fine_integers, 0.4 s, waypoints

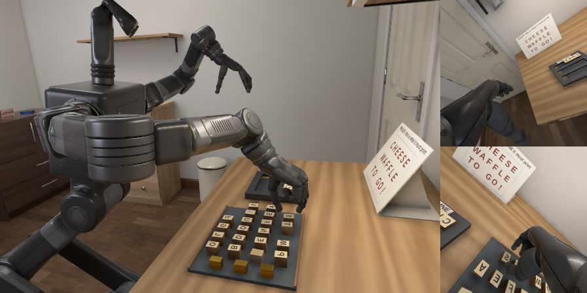R 563 -178 56, 0 0 -100, 100 -9 0, 17, tips 15 24 124, 15 70 125, 6 43 74, -10 40 66, -22 39 59. L 390 320 282, 0 0 -100, -100 0 0, 96, tips 15 12 123, 21 -106 124, 4 -106 125, -13 -107 122, -28 -104 102. Base. Camera 508 -850 406, -14 95 -28, 99 14 -5
56311,-17846,5587,-23205,-21144,-18,1700,1515,2440,12404,1521,6983,12526,632,4298,7387,-992,4010,6581,-2153,3932,5937,39024,31980,28234,22197,-22193,-3,9600,1505,1203,12307,2108,-10566,12423,400,-10620,12530,-1252,-10690,12154,-2812,-10437,10222,0,0,0

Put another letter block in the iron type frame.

56300,-17725,3467,-23210,-21138,-22,1713,1497,2424,12405,1512,6951,12520,627,4313,7414,-997,4019,6578,-2152,3941,5900,38998,31946,28256,22205,-22206,-14,9600,1505,1203,12307,2108,-10566,12423,400,-10620,12530,-1252,-10691,12154,-2812,-10437,10222,7,1,-1
